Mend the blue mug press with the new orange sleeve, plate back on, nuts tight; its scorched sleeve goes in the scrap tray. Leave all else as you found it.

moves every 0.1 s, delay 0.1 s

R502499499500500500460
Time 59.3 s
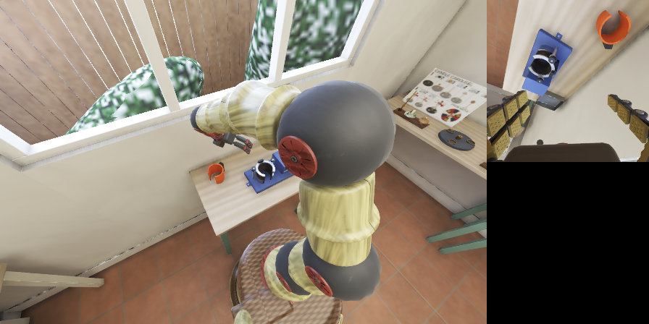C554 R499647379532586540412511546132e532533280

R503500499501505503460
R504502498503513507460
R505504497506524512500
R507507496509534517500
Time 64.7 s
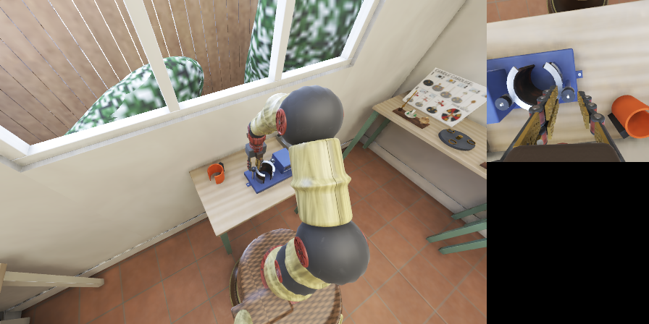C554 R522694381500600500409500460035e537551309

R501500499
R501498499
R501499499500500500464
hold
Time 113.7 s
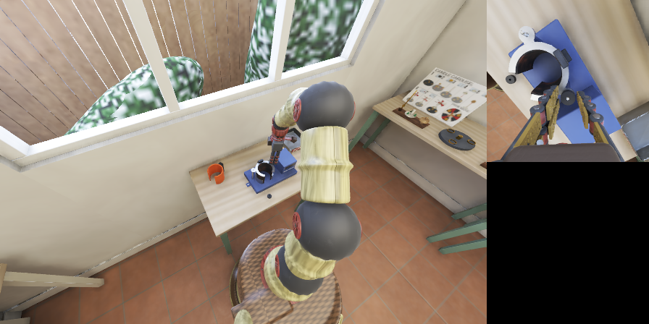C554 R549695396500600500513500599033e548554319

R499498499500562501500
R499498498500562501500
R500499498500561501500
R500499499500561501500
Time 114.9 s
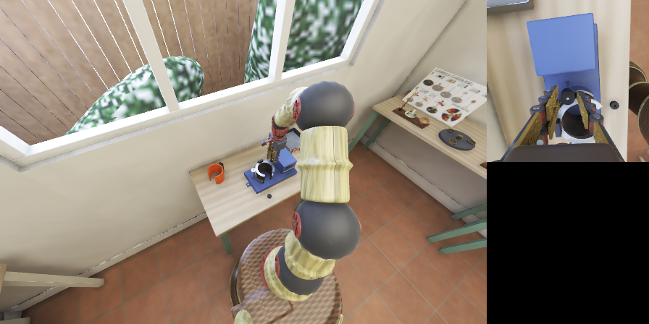C554 R549695396500600500520500402033e548554319

R500498498500561500500
R500498499500562500500
R499498499501561500500
R499499499501557500500
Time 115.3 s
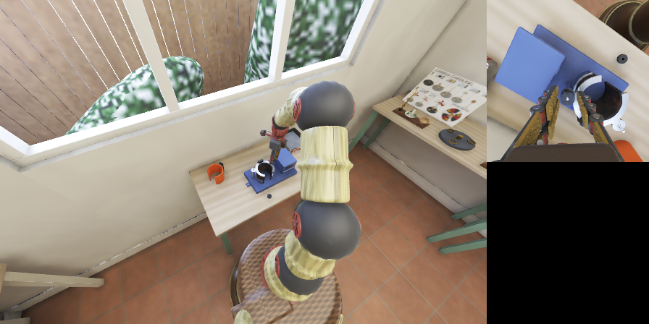C554 R549695396500600500445500416033e548554319

R499498498500550501485
R500498499500535501500
R500498499500521500500
R500499499500510500500
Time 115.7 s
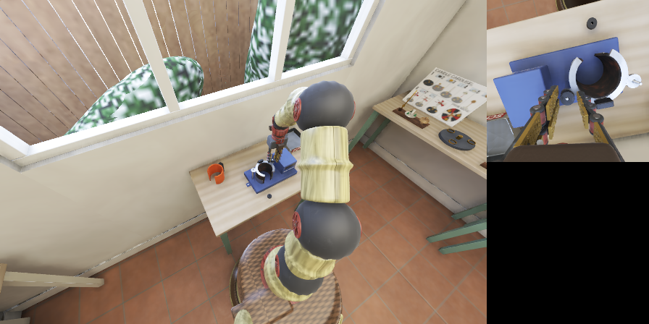C554 R549695396500600500404500472033e548554319

hold
hold
hold
hold
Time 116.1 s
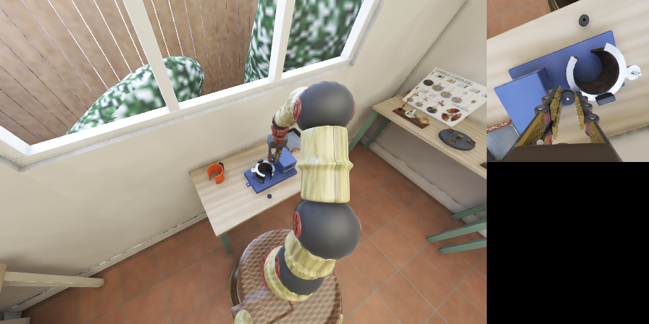C554 R549695396500600500402500481024e548554319

hold
hold
R501499499
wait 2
R501499499501475499500
R501499499501450499500
R501499499500439499500
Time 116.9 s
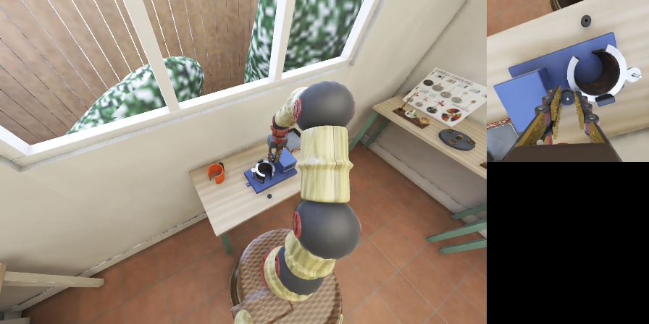C554 R549695396500600500405500468023e548554319

R501499499500438499500
R501499499500437499500
R501499499501438499500
R500499499501438499500
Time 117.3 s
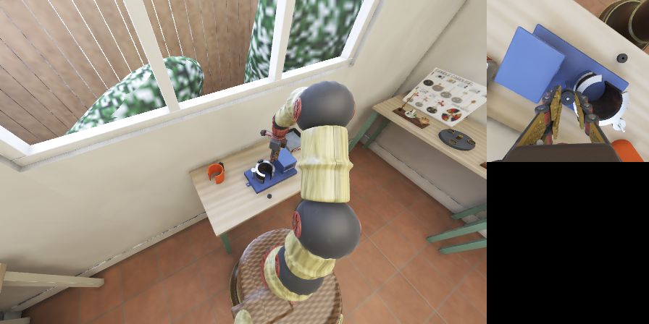C554 R549695396500600500476500403023e548554319

R500499499500438499500
R500498499500438499500
R500498499500439499500
R500498499500438499500
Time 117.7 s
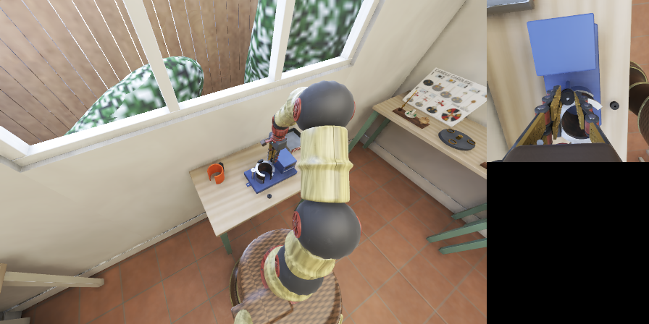C554 R549695396500600500552500414023e548554319

R500498498500438499500
R500498498500438499500
R500498498500439499500
R500498498500439498500
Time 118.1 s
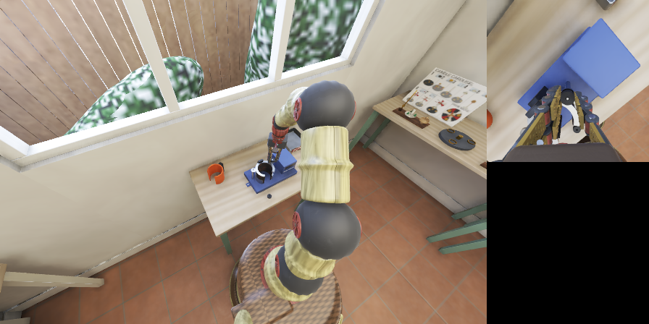C554 R549695396499600500599501487023e548554318

R500498498500438498500
R500498498500438498500
R500498498500438499500
R500498498500438499500
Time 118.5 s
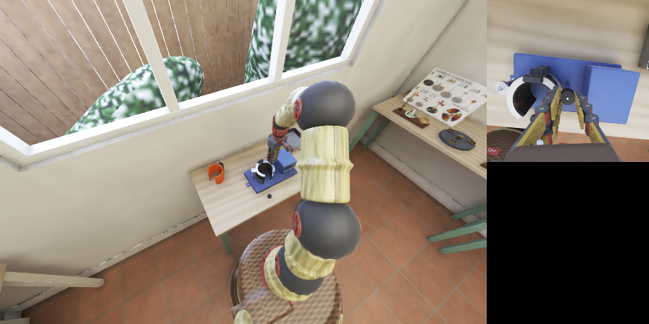C554 R549695396500600500564500577023e548554318

R500498498500439499500
R501498498500439499500
R501498498500438499500
R501498498500438498500
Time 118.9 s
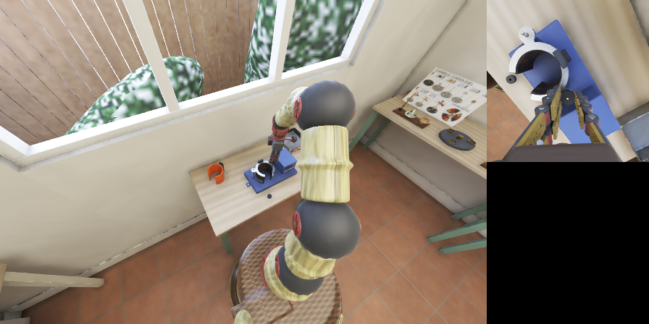C554 R549695396499600500491500600023e548554319

R501498498501439498500
R501498498500443499500
R501498498500450499510
R501498498500465499500
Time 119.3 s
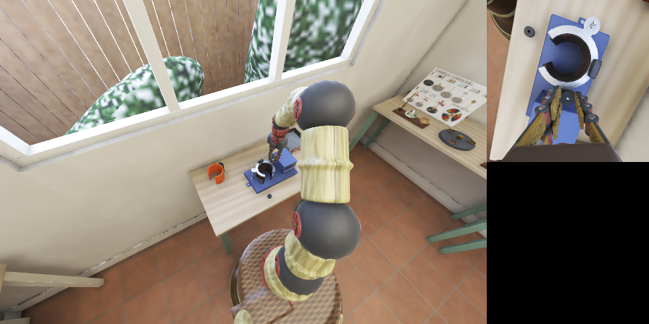C554 R549695396500600500418500557023e548554319

R501499498500479499500
R501499498500490499500
hold
R500498500500500500500
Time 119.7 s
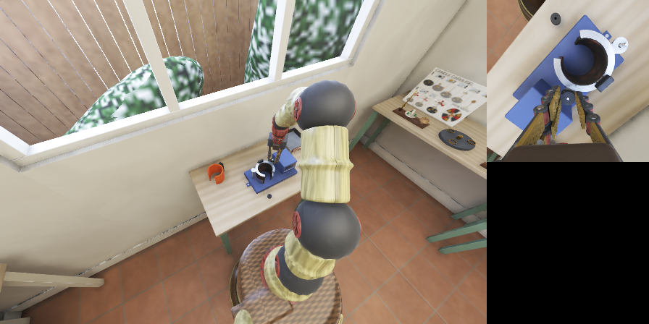C554 R549695396500600500403500524029e548554318

hold
hold
hold
hold
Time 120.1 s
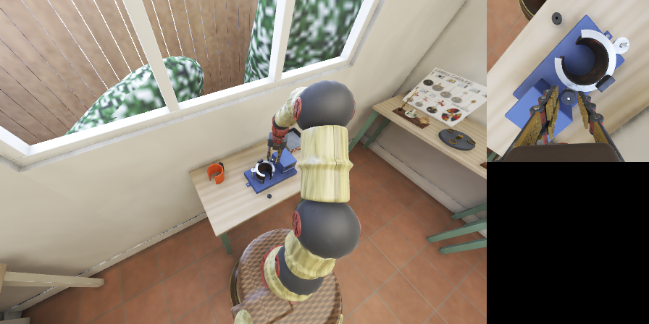C554 R549695396500600500403500523033e548554319

hold
R500498498500525500500
R500498498500550500500
R499498499500561501500
R499498499500561501500
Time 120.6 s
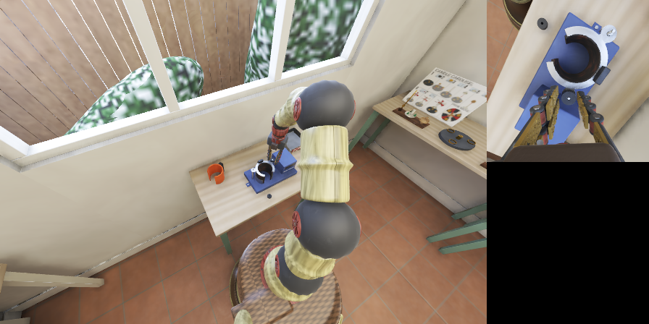C554 R549695396500600500417500555033e548554319

R500498499500561500500
R500499499500561500500
R500499499501562500500
R500498498501562501500
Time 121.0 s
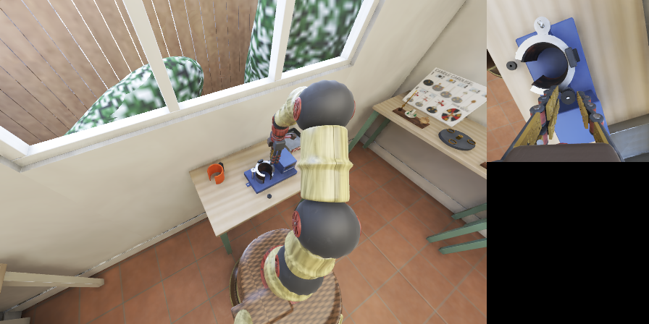C554 R549695396500600500502500600033e548554319

R499498498500561501500
R500498499500561501500
R500499500500562500500
R500498499500562500500
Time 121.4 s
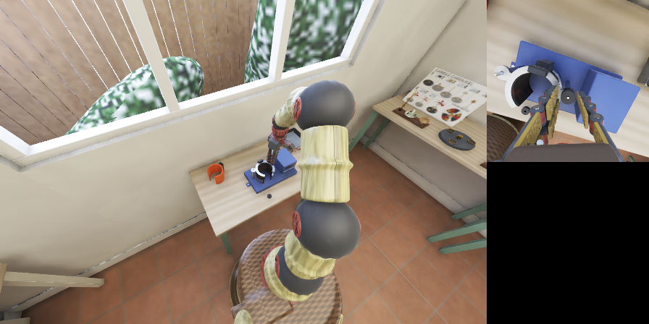C554 R549695396500600500572500570033e548554319

R499498498500561501500
R499498498501561501500
R500498498501562501500
R500498499500562501500
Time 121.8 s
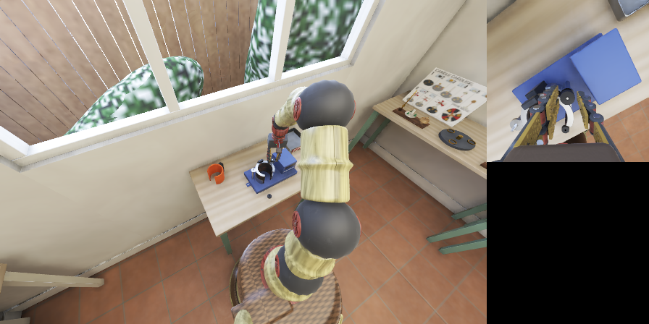C554 R549695396500600500599500487033e548554319

R500498499500561501500
R500499499500561501500
R500499499500562501500
R500498499500562500500
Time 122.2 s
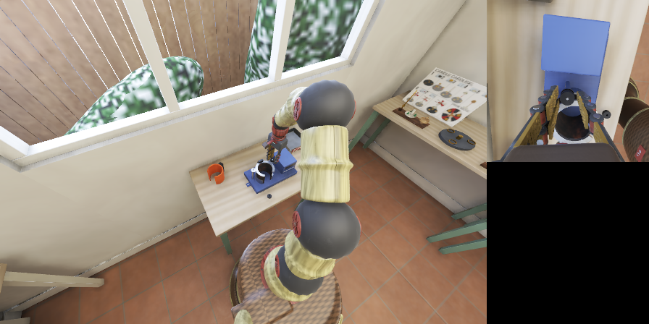C554 R549695396500600500552500414033e548554319

R499498499500561500500
R499498498500561501500
R499498498501561501500
R500498499501561500500
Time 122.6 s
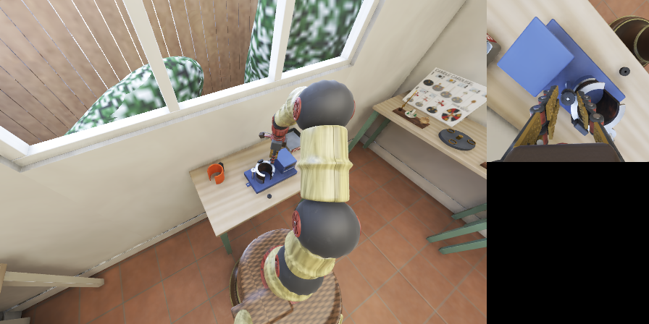C554 R549695396500600500455500411033e548554319

R500498499500557500500
R500499499500550501485
R500499499500535501500
R500498498500521500500
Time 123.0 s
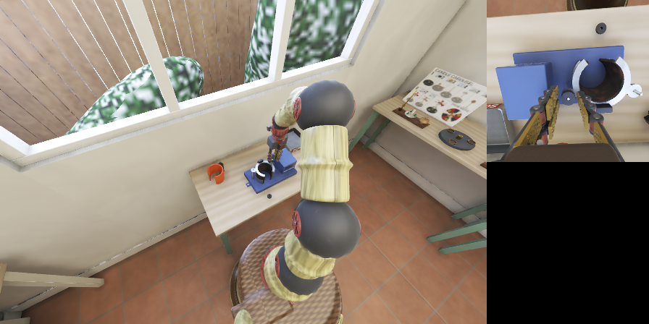C554 R549695396500600500408500461033e548554319

R499498499500510500500
R499498499
Re499507497
hold
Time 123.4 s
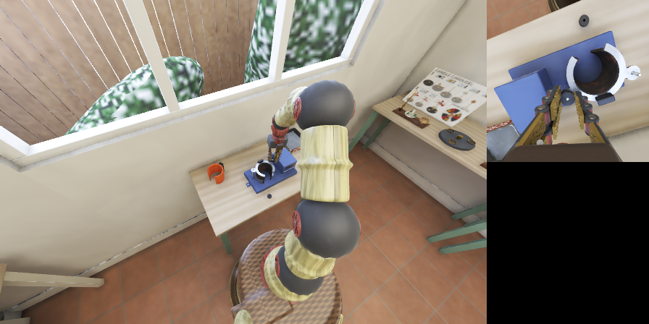C554 R549695396500600500402500481024e548554319

hold
hold
R501498499501475499500
R501498499501450499500
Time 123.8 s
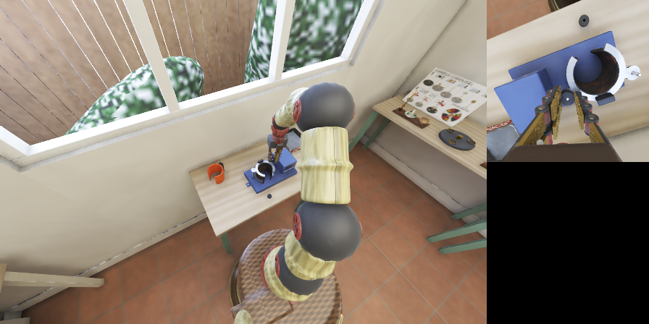C554 R549695396500600500403500478023e548554318

R501498499500438499500
R501498499500438499500
R500498499501438499500
R500498499501438499500
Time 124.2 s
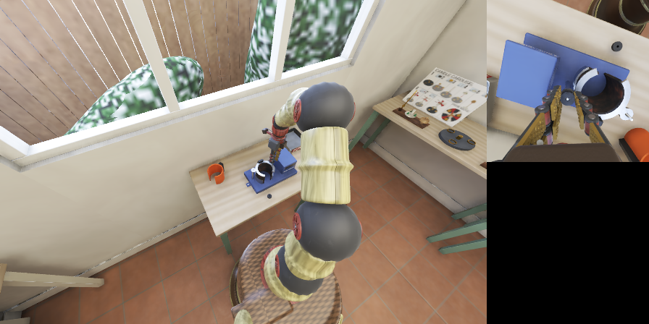C554 R549695396500600500455500411023e548554318

R500498499500438499500
R500498499500439499500
R500498499500439499500
R500498499500438499500
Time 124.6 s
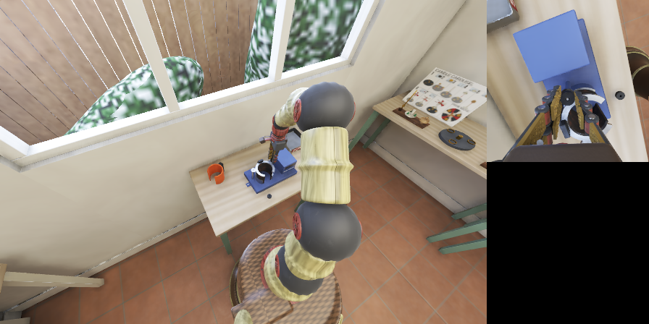C554 R549695396500600500542500409023e548554318

R500498498500438499500
R500498498500439499500
R500498498500439499500
R500498498500438499500
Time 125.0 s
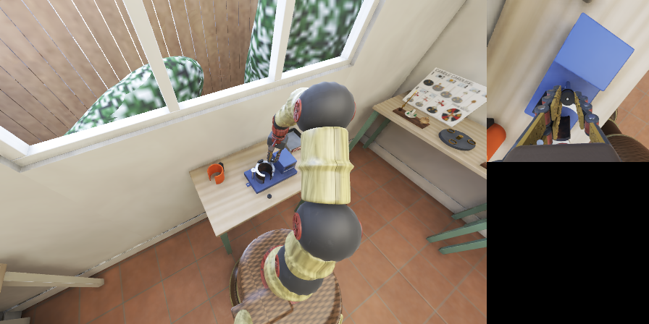C554 R549695396500600500597501476023e548554318

R500498498500438498500
R500498497500438498500
R500498497500438498500
R501498497500439499500
